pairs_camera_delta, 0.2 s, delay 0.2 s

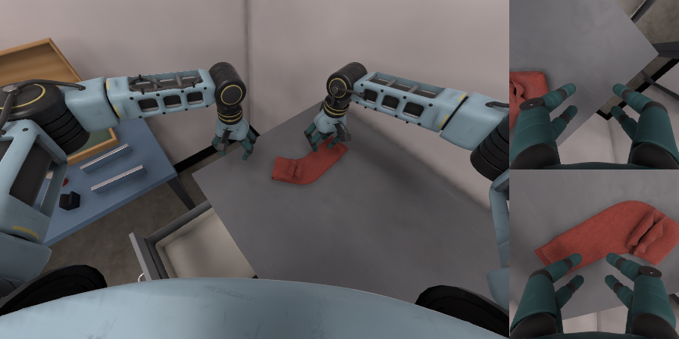R 215 -88 646, 1 52 85, -96 23 -13, 32, tips 18 -24 131, 19 24 131, -19 24 131, -19 -24 131. L -58 -60 598, 0 52 86, -97 -20 13, 50, tips 19 33 131, 19 -33 131, -19 -33 131, -19 34 131. Base. Head 3 58. Camera 787, 0 -52 -85

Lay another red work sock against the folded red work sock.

R: position x=-50 y=+22 z=-7 rotation rx=+0.1 ry=+8.9 rz=+8.9 grip=+1 thumb thumb_x=+0 thumb_y=+0 thumb_z=+0 index index_x=+0 index_y=+1 index_z=+0 middle middle_x=+0 middle_y=+1 middle_z=+0 ring ring_x=+0 ring_y=-1 ring_z=+0 | L: position x=-37 y=+6 z=-9 rotation rx=-0.2 ry=-0.2 rz=+0.1 grip=-1 thumb thumb_x=+0 thumb_y=+0 thumb_z=+0 index index_x=+0 index_y=+0 index_z=+0 middle middle_x=+0 middle_y=-1 middle_z=+0 ring ring_x=+0 ring_y=+0 ring_z=+0 | base forward=+0 left=+0 turn_left=+0.0 | head pan=+0.0 tilt=-0.1
